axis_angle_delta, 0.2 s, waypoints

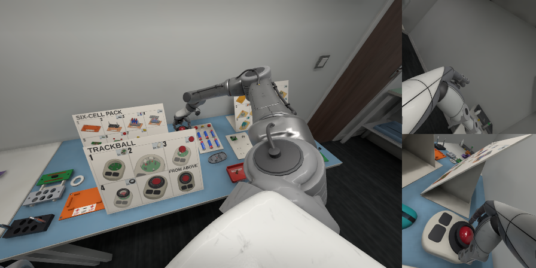R 667 -454 57, 0 0 -100, 68 73 0, 46, tips 12 8 134, 16 94 135, 7 47 80, -11 43 71. L 458 413 513, 91 42 -9, 42 -91 0, 104, tips 9 10 133, 25 -112 135, 6 -113 135, -11 -113 131. Base. Head -46 43. Camera 113 -62 638, 50 -52 -69, -72 -70 0

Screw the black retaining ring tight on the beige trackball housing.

right position: 0.0 0.0 -0.1; rotation: -0.01 0.02 1.00 22.5; gripper: 4.6; thumb: 0.0 0.0 0.0; index: 0.0 0.0 0.0; middle: 0.0 0.0 0.0; ring: 0.0 0.0 0.0
left position: 0.0 0.1 0.0; rotation: -0.75 -0.51 0.43 0.1; thumb: 0.0 0.0 0.0
base: 0.0 0.0 0.0
head: 0.1 0.0
